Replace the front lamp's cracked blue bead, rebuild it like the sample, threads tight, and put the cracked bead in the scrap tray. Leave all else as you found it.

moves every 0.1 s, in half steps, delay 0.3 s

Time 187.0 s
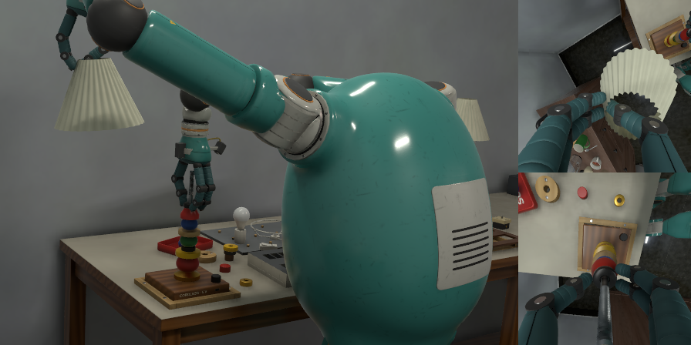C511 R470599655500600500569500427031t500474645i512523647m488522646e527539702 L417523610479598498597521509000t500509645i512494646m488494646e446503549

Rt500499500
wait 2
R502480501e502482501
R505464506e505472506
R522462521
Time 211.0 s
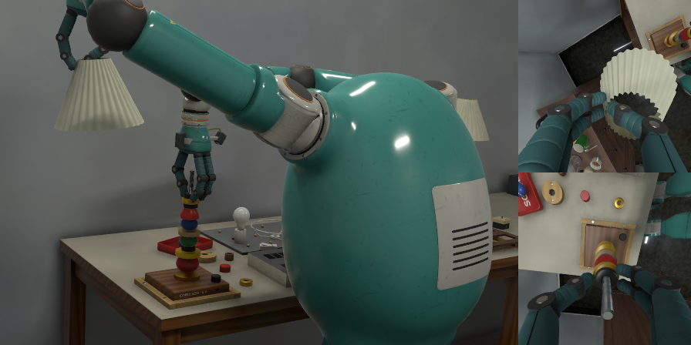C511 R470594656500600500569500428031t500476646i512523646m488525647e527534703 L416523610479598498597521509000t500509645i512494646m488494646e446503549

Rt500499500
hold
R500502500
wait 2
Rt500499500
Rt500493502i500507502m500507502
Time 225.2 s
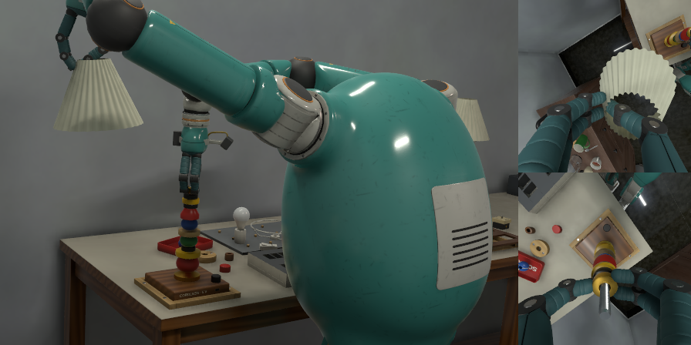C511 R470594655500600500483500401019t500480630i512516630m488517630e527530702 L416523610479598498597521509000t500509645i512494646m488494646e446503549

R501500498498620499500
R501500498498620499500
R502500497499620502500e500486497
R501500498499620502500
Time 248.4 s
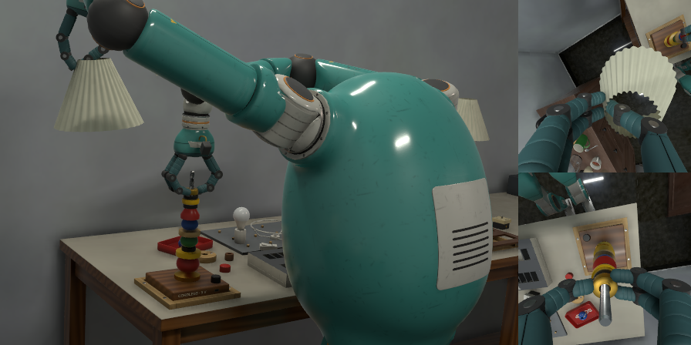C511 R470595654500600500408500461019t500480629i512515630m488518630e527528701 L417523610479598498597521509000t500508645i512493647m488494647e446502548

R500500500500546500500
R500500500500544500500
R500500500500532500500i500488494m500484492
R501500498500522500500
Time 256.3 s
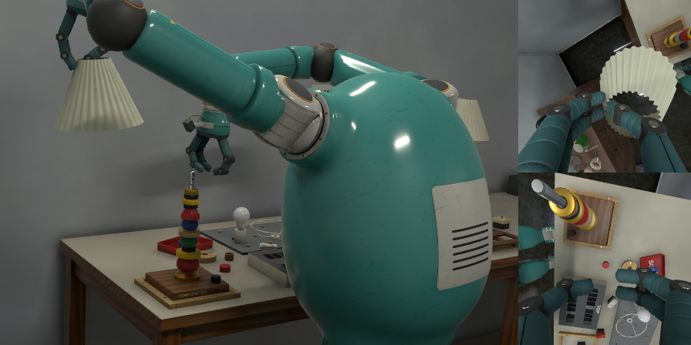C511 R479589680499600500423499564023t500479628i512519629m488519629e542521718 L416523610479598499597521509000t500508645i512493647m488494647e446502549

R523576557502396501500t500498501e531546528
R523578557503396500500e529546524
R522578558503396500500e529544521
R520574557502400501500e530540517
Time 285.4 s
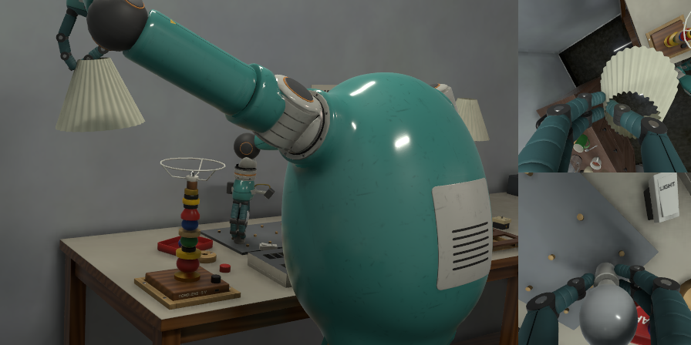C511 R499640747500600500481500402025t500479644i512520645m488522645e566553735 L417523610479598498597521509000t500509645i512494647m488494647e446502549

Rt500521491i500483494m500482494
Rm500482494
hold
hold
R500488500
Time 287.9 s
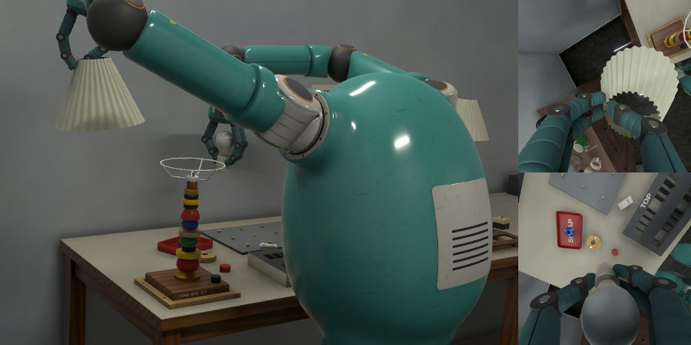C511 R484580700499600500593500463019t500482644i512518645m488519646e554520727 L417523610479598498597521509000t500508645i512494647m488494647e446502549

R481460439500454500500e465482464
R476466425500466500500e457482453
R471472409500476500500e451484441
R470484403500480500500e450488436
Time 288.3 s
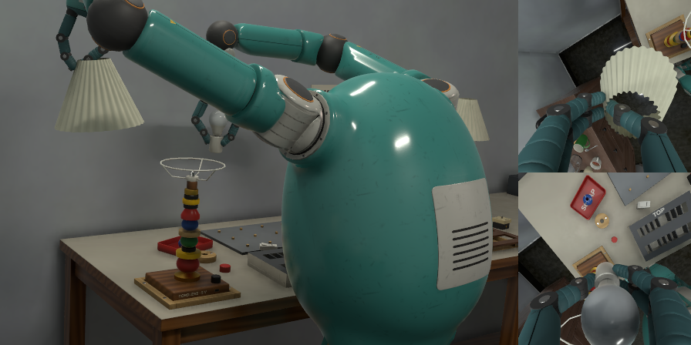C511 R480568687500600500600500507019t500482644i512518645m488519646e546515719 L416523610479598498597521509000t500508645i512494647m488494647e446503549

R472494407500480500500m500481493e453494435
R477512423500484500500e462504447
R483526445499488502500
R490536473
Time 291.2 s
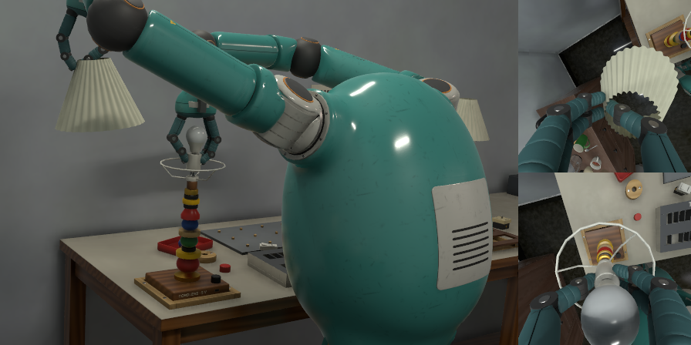C511 R470574655500600500591500541019t500482644i512518645m488519646e529518700 L416523610479598498597521509000t500508645i512494647m488494647e446503549

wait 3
R500498500
R500494500
R500492500
R500494500
R499498502
hold
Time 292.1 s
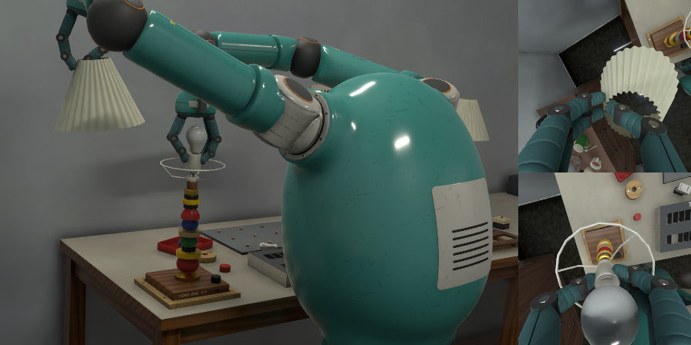C511 R470573655500600500591500541019t500482644i512518645m488519646e529518700 L416523610479598498597521509000t500508645i512494647m488494647e446503549

R499502502
R500504500
R500506500
hold
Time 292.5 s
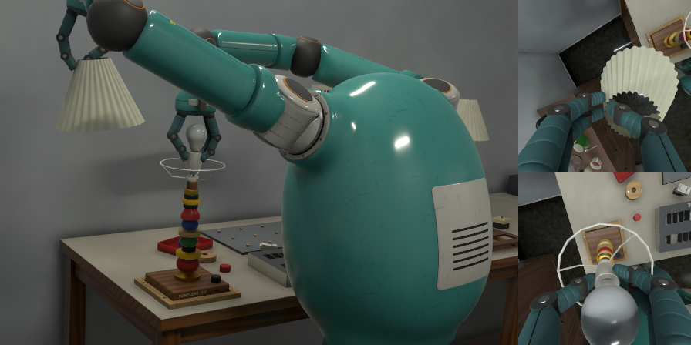C511 R469573655500600500591500541019t500482644i512518645m488519646e529518700 L417523610479598498597521509000t500508645i512494647m488494647e446503549

R500504500
R500504500
R500504500
R500500500
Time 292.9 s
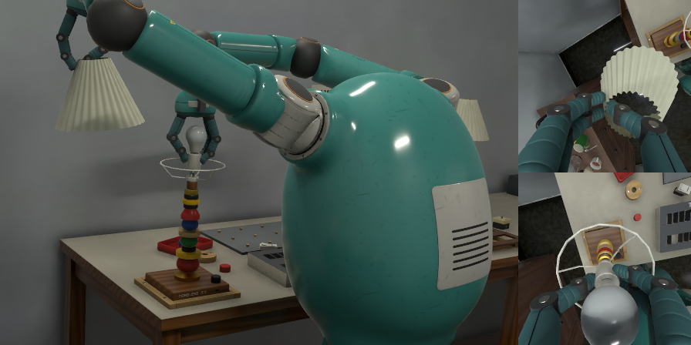C511 R469574655500600500591500541019t500482644i512518645m488519646e529518700 L416523610479598498597521509000t500508645i512494647m488494647e446503549

hold
hold
hold
hold
hold
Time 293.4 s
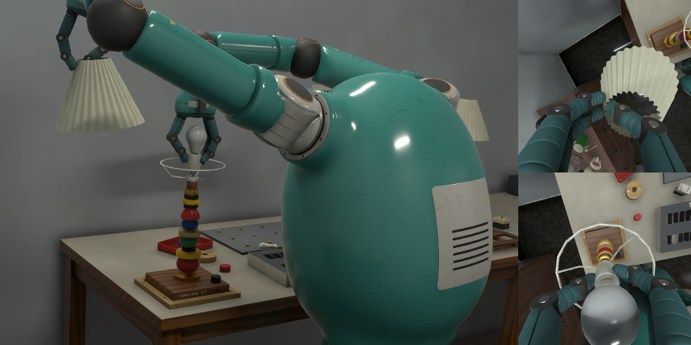C511 R469574655500600500591500541019t500482644i512518645m488519646e529519700 L417523610479598498597521509000t500508645i512494647m488494647e446503549

hold
R500502500
Ri500484495m500480492
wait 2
R500500500
R501496498
R501492498
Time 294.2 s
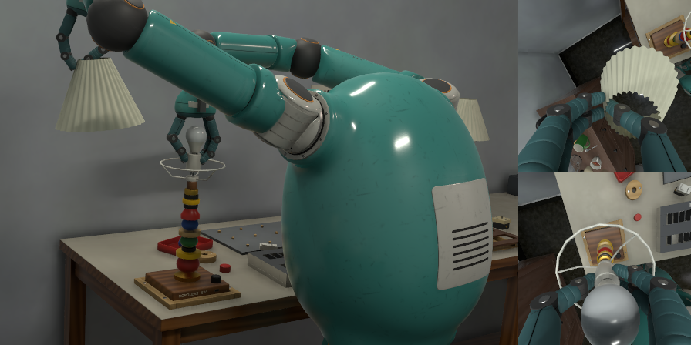C511 R469574655500600500591500541019t500482644i512518646m488519646e529519700 L417523610479598498597521509000t500508645i512494647m488494647e446503549

R504492495
R502496494
R501502496
R501504498
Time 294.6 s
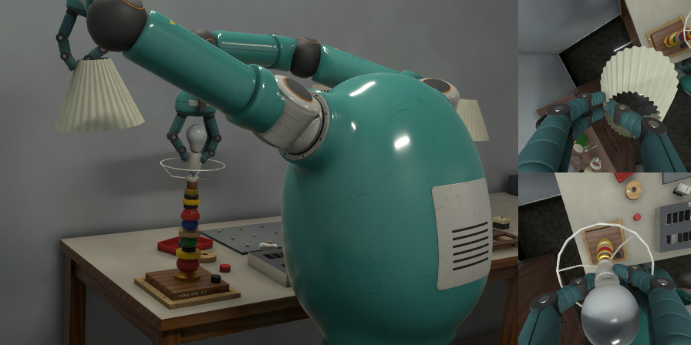C511 R470573655500600500591500541019t500482644i512518646m488519646e529518700 L416523610479598498597521509000t500508645i512494647m488494647e446503549

R500504500
R500504500
R500504500
R500504500
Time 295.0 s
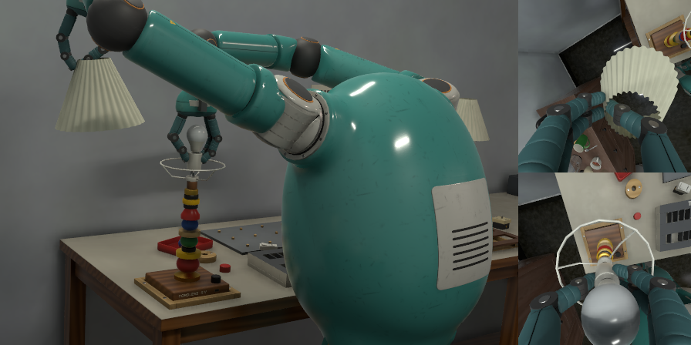C511 R470573654500600500591500541019t500482644i512518646m488519646e528518700 L416523610479598498597521509000t500508645i512494647m488494647e446503549

R500504500
R500504500
R500500500
hold
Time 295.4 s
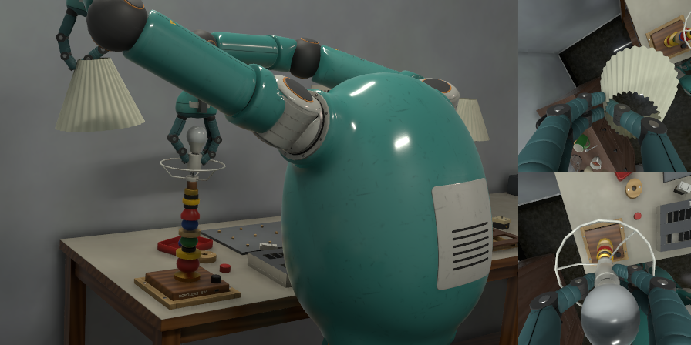C511 R470574654500600500591500541019t500482644i512518646m488519646e528519700 L417523610479598498597521509000t500508645i512494647m488494647e446503549

hold
hold
hold
hold
hold
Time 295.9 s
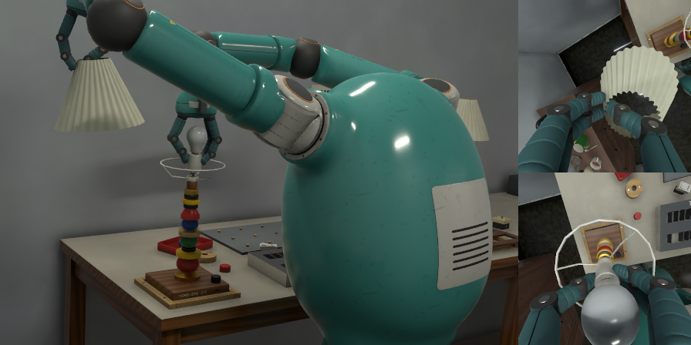C511 R470574654500600500591500541019t500482644i512518646m488519646e528519700 L416523610479598498597521509000t500508645i512494647m488494647e446503549

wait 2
R500498500
R500494500
R499492502
R500494503
R502498504
hold
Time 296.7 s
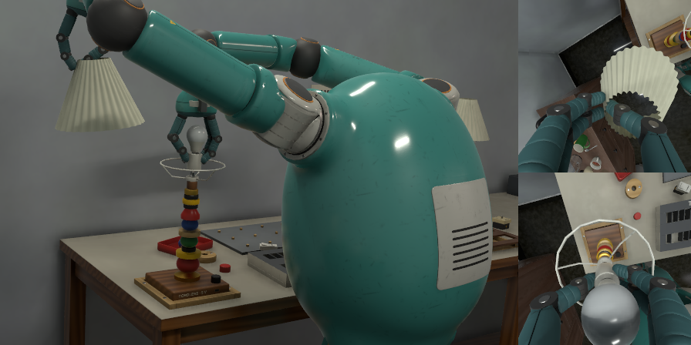C511 R470573654500600500591500541019t500482644i512518646m488519646e528518700 L416523610479598498597521509000t500508645i512494647m488494647e446503549

R500504500
hold
R500504500
R500504500
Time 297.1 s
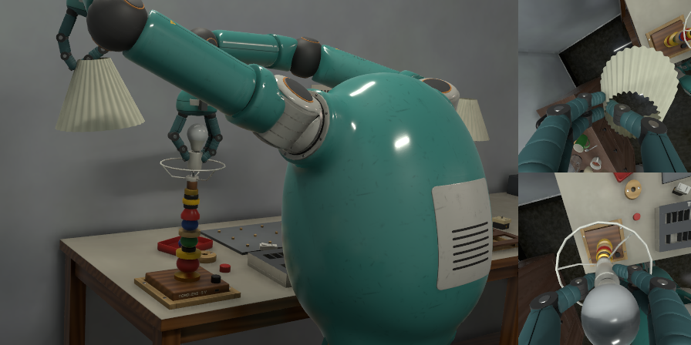C511 R470573654500600500591500541019t500482644i512518646m488519646e529518700 L417523610479598498597521509000t500508645i512494647m488494647e446503549

R500504500
R500504500
R500504500
hold
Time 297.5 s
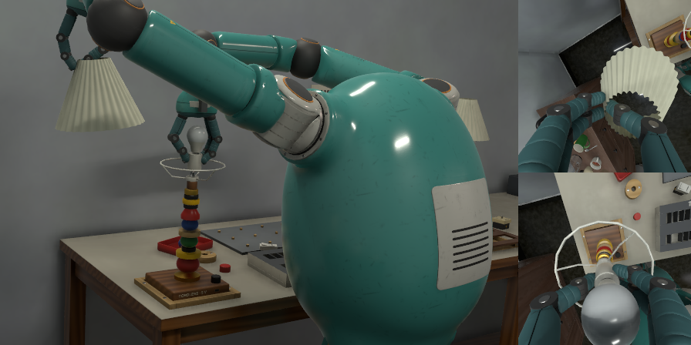C511 R470574654500600500591500541019t500482644i512518646m488519646e529519700 L416523610479598498597521509000t500508645i512494647m488494647e446503549

R500500500
hold
hold
hold
hold
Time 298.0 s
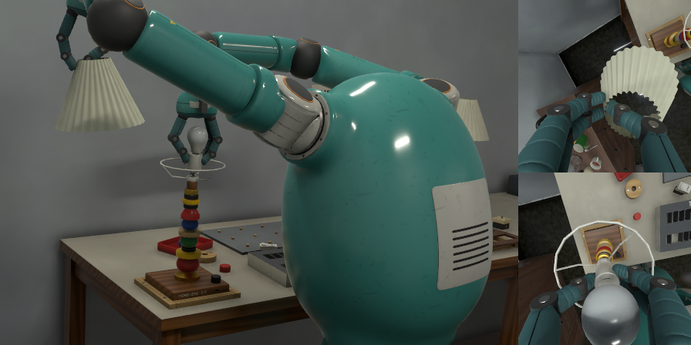C511 R470574654500600500591500541019t500482644i512518646m488519646e529519700 L417523610479598498597521509000t500508645i512494647m488494647e446503549

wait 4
R500498500
R500494500
R498492499
R496494499
hold
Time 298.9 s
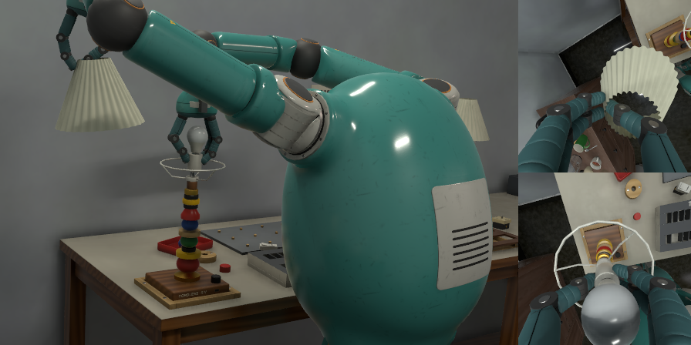C511 R470574654500600500591500541019t500482644i512518646m488519646e529519700 L416523610479598498597521509000t500508645i512494647m488494647e446503549

R498500499
R498502499
R498504499
R500506500
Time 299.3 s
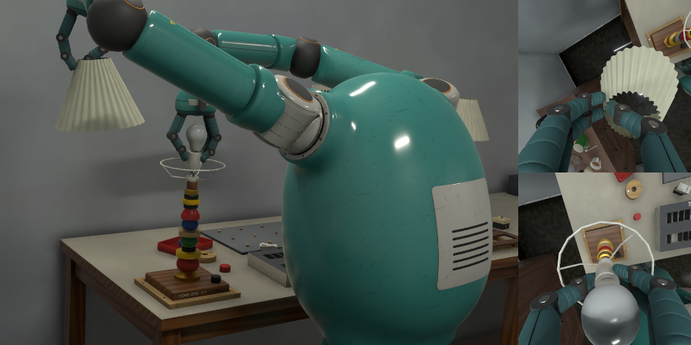C511 R470573654500600500591500541019t500482644i512518646m488519646e528518699 L416523610479598498597521509000t500508645i512494647m488494647e446503549

hold
R500504500t500519492i500483493
R500504500
R500504500
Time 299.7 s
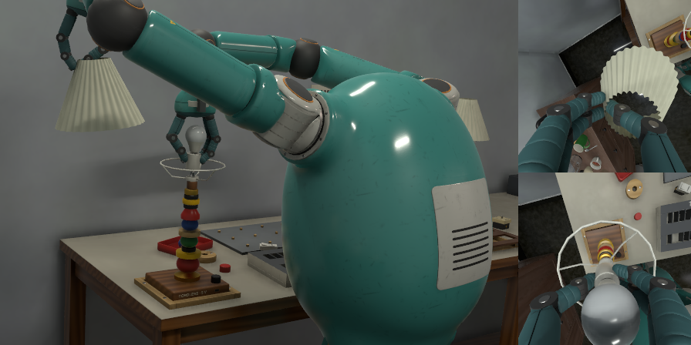C511 R469574654500600500591500541019t500482644i512518646m488519646e528519699 L416523610479598498597521509000t500508645i512494647m488494647e446503549

R500500500
hold
hold
hold
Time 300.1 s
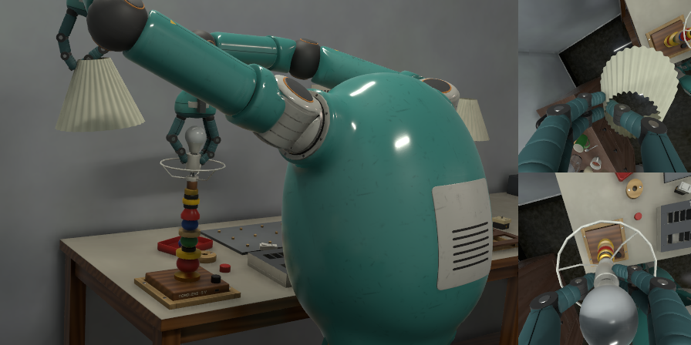C511 R469574654500600500591500541019t500482644i512517645m488519645e528519699 L417523610479598498597521509000t500508645i512494647m488494647e446503549

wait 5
R500498500
R500494500
R500492503
R500494507
R500498507
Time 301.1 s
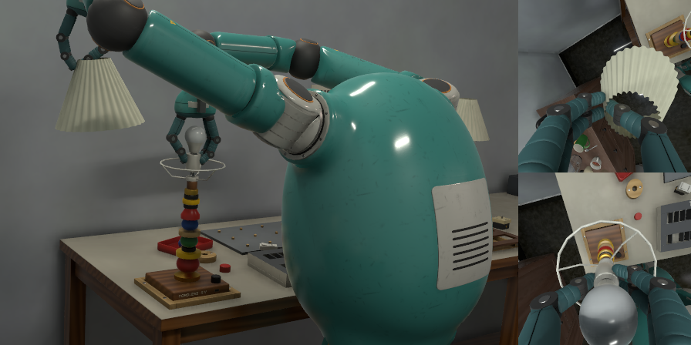C511 R469574654500600500591500541019t500481644i512517645m488518645e528519699 L417523610479598498597521509000t500508645i512494647m488494647e446503549

hold
R500502503
R500504500
R500506500
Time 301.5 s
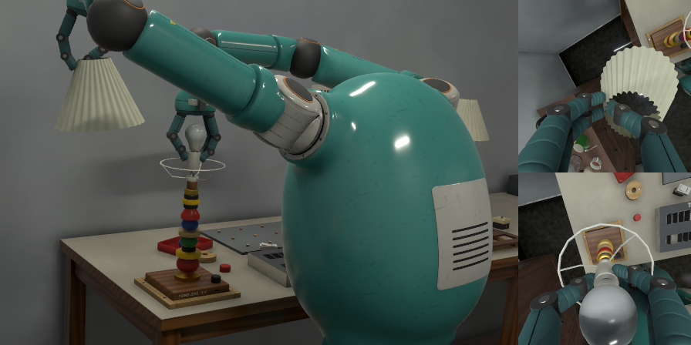C511 R469573655500600500591500541019t500481644i512517645m488518645e528519700 L417523610479598498597521509000t500508645i512494647m488494647e446503549

hold
R500504500
R500504500
hold
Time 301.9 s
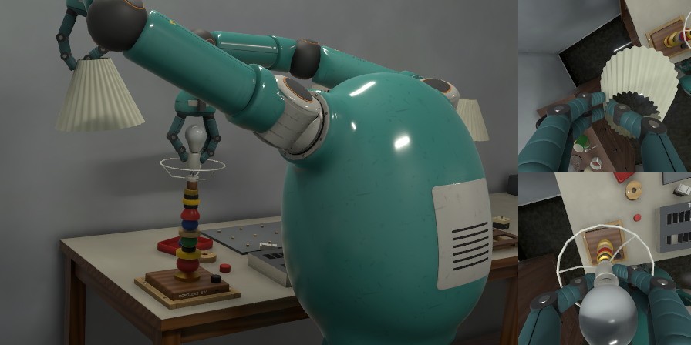C511 R469573655500600500591500541019t500481644i512517645m488518645e528519700 L417523610479598498597521509000t500508645i512494647m488494647e446503549

R500500500
hold
hold
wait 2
Rt500521491i500485494m500481492
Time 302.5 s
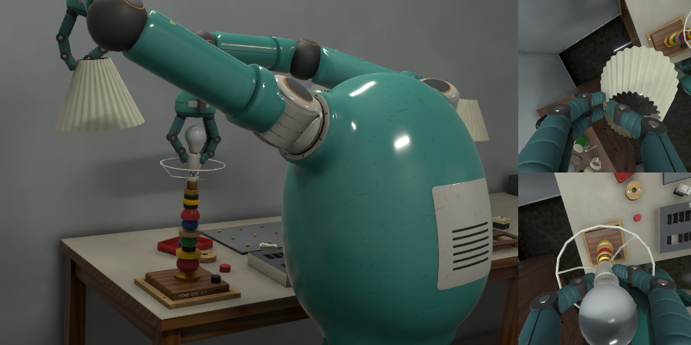C511 R469574655500600500591500541019t500481644i512517645m488518645e528519700 L417523610479598498597521509000t500508645i512494647m488494647e446503549

hold
R501502498
hold
R500502500
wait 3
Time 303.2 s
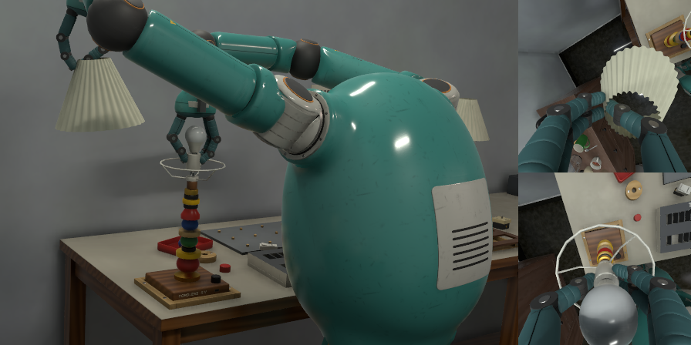C511 R469574655500600500591500541019t500482644i512517645m488518645e528519700 L417523610479598498597521509000t500508645i512494647m488494647e446503549

R500498500
R500494500
R500492497
R498494496
R498500496
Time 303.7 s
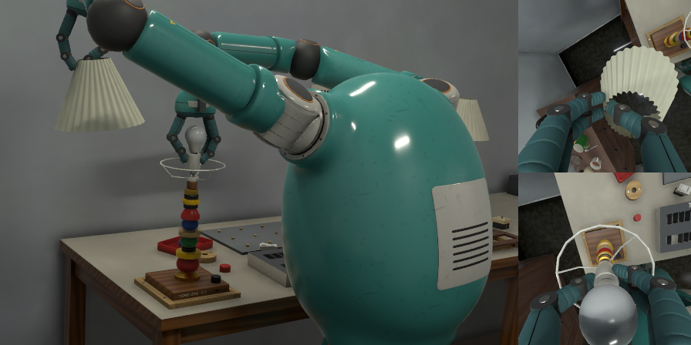C511 R469574655500600500591500541019t500482644i512517645m488518645e528519700 L416523610479598498597521509000t500508645i512494647m488494647e446503549

hold
R500504500
R500504500
R500504500
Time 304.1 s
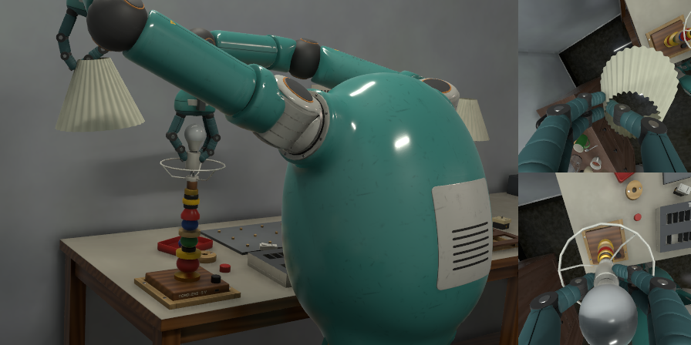C511 R469573654500600500591500541019t500482644i512517645m488518645e528519699 L417523610479598498597521509000t500508645i512494647m488494647e446503549

R500504500
R500504500
R500504500
hold
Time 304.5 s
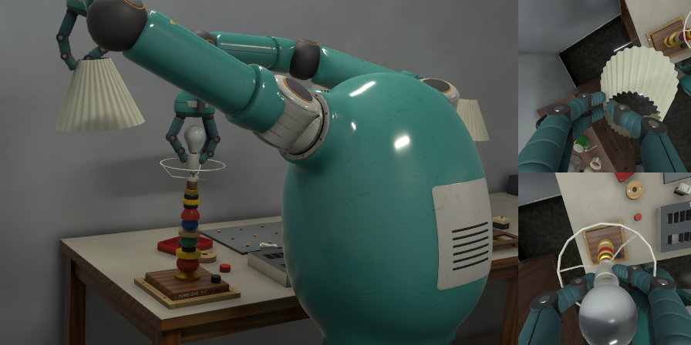C511 R469574654500600500591500541019t500482644i512517645m488518645e528519700 L417523610479598498597521509000t500508645i512494647m488494647e446503549

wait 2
R500502500
R500504500500502500500
R500504500500516500500
R500502500500534500500
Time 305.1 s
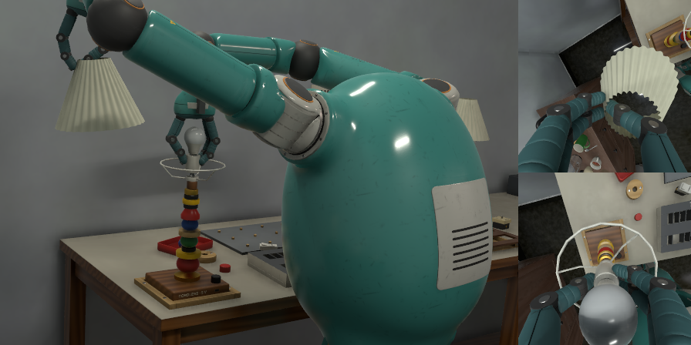C511 R469574654500600500591500541019t500482644i512517645m488518645e528520700 L416523610479598498597521509000t500508645i512494647m488494647e446503549

R499500502499570502500 Li500504499m500506497
R500500503497602500500e504486501
R503500502498616499500
R502498501500620500500
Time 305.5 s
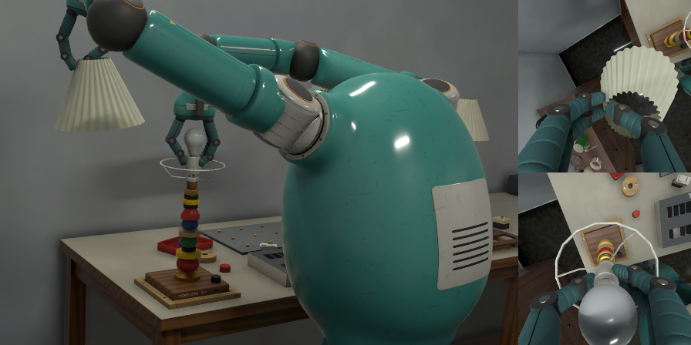C511 R469575654500600500596500529019t500481644i512517645m488518645e528520700 L417523610479598498597521509000t500508645i512494647m488494647e446503549

R502498501500620500500e506480499
R504498501500620500500
R503498500500620500500e507478498
R503498500500622500500
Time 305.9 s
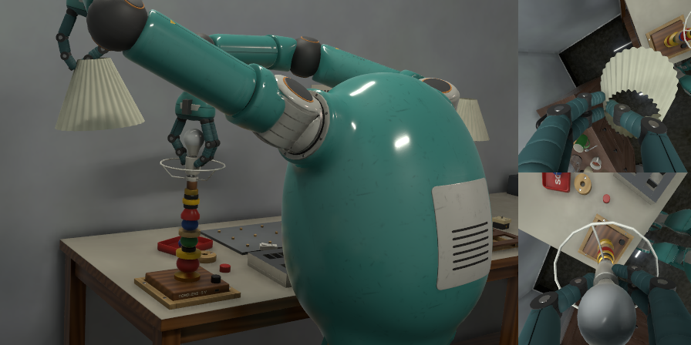C511 R469575655500600500587500450019t500481644i512517645m488518645e529518700 L416523610479598498597521509000t500508645i512493647m488494646e446502549

R504498498499622502500e506476495
R504498498499620502500
R504498498498620499500e506476492
R502500497498620499500
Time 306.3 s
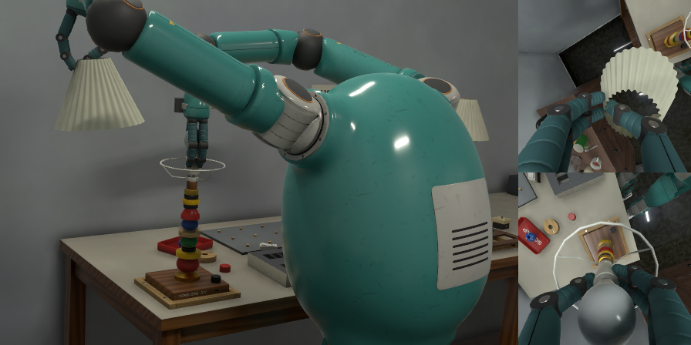C511 R470575655500600500515500401019t500481644i512517645m488518645e530513699 L416523610479598498597521509000t500508645i512493647m488494646e446503549

R502500497500620500500e505472486
R504498495499620502500 Li500506498
R501500496497620500500e505472484
R501500496498620499500
